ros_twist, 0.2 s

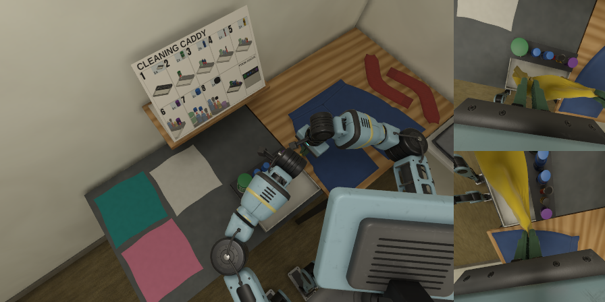R 518 -258 259, 1 -1 -100, 100 0 1, 2. L 516 -85 280, 17 0 -99, 0 -100 0, 11. Base. Camera 369 233 1210, 32 -24 -92, -60 -80 0

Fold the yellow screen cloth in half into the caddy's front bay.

right_twist: {linear: {x: 0.000, y: 0.000, z: 0.000}, angular: {x: 0.00, y: 0.00, z: 0.00}}
right_gripper: {position: 0.000}
left_twist: {linear: {x: 0.000, y: 0.000, z: 0.000}, angular: {x: 0.00, y: 0.00, z: 0.00}}
left_gripper: {position: 0.005}
cmd_vel: {linear: {x: 0.000, y: 0.000}, angular: {z: 0.00}}
